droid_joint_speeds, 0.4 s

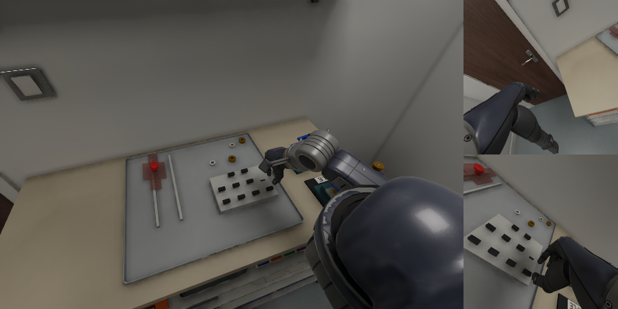R joints 106 64 -91 122 49 -70 30, 381 -392 97, 0 -1 -100, 97 -26 0, 10, tips 15 29 124, 15 65 125, 6 44 74, -10 40 66, -21 39 60. L joints 94 89 -44 98 92 -99 4, 368 451 346, 0 0 -100, -100 0 0, 96, tips 15 12 123, 21 -106 124, 4 -106 125, -13 -107 122, -28 -104 102. Torso joints 601. Base. Head -34 44. Camera 99 -46 607, 59 -41 -70, -57 -83 0

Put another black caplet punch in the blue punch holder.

[0.02, 0.17, -0.31, -0.03, -0.10, 0.30, 0.21, 0.90, 0.000, 0.000, 0.000, 0.000, 0.000, 0.000, 0.000, 0.000, 0.000, 0.000, 0.000, 0.000, 0.000, 0.000, 0.000, 0.00, 0.00, 0.00, 0.00, 0.00, 0.00, 0.00, 0.00, 0.000, 0.000, 0.000, 0.000, 0.000, 0.000, 0.000, 0.000, 0.000, 0.000, 0.000, 0.000, 0.000, 0.000, 0.000, 0.000, 0.000, 0.000, 0.000, 0.00, 0.00]
